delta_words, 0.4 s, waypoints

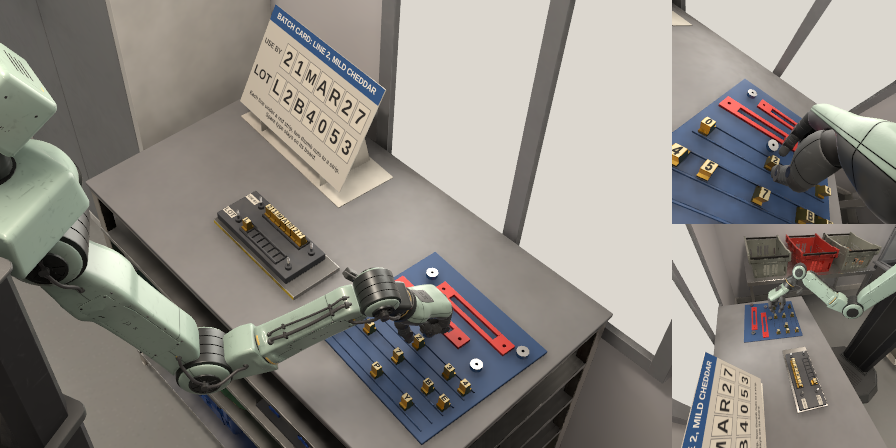R 157 1401 1010, -1 100 0, 83 1 55, 8, tips 20 37 149, 21 75 150, 8 52 89, -13 48 80. Camera 2249, 0 73 68, 100 0 0

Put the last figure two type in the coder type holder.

R right 5 down 8 away 4 tipaway 0 close 1t500500500i500500500m500500500r500500500
